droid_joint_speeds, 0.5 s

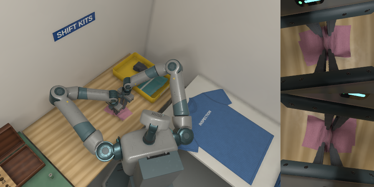R joints 119 8 -126 107 -58 49 131, 502 33 815, -9 13 -99, 81 59 0, 18. L joints 107 34 -109 132 88 -67 43, 461 94 816, 10 -13 -99, -81 -59 0, 8. Torso joints 548. Base. Camera -389 299 2253, 55 -24 -80, -26 -96 11

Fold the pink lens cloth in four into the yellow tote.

[0.01, 0.01, -0.01, 0.02, -0.01, -0.02, 0.01, 0.96, 0.00, 0.00, 0.00, 0.00, 0.00, 0.00, 0.00, 0.95, 0.000, 0.000, 0.000, 0.000]
